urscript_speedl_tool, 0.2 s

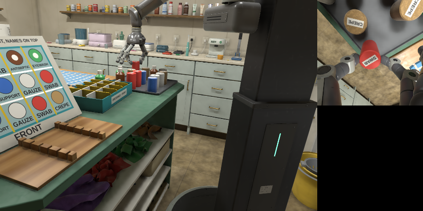R -134 199 1420, 0 100 0, -86 0 -51, 41, tips 0 -34 175, 30 107 169, 0 31 177, -30 108 169. Base. Camera 1109, 2 33 95, 100 -5 0

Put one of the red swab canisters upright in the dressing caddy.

speedl(in_tool([0.039, 0.034, -0.167, 0.00, 0.00, 0.00]), a=5)
rq_move(210)
set_thumb([0.000, 0.000, 0.000])
set_index([0.000, -0.021, 0.009])
set_middle([0.000, 0.005, 0.003])
set_ring([0.000, -0.026, 0.016])
set_base([0.000, 0.000, 0.00])
